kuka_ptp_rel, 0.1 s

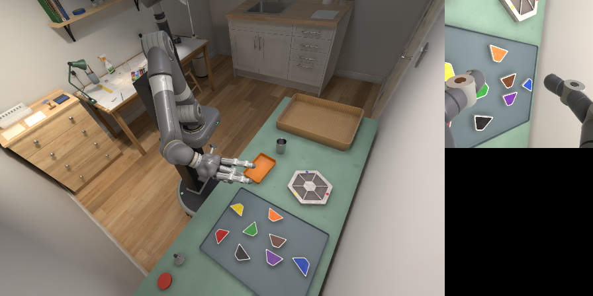R joints 71 7 11 126 45 64 -121, 457 -287 268, 72 22 -65, 68 -6 73, 69, tips 0 -52 176, 30 125 157, 0 40 178, -30 125 157. Torso joints 721. Base. Camera 693 -658 987, -38 53 -76, 89 42 -15

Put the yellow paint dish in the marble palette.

PTP_REL {A1 -0.79, A2 -0.04, A3 0.32, A4 -0.01, A5 -1.56, A6 -2.71, A7 -1.62}
GRIP(56.6)
SET_index({index_x 0.0, index_y -0.8, index_z 1.1})
SET_middle({middle_x 0.0, middle_y -4.9, middle_z -0.9})
SET_ring({ring_x 0.0, ring_y -0.8, ring_z 1.1})
